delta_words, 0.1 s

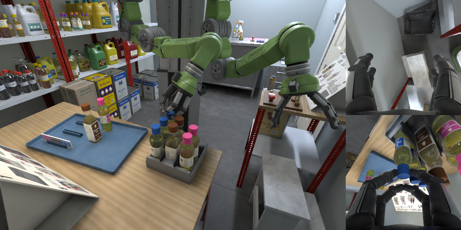R -22 303 524, -54 81 -24, 38 -2 -92, 21, tips 18 -18 146, 18 19 146, -18 5 142, -18 -5 142. L 399 299 444, 19 91 -38, -68 40 61, 126, tips 18 74 147, 18 -74 147, -18 -74 147, -18 74 147. Base. Camera 472, 0 52 86, 100 1 0

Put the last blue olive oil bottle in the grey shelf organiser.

R down 1 tipaway 0 close 13t501500500i500499500m500499500r500501500 L right 0 B500500500
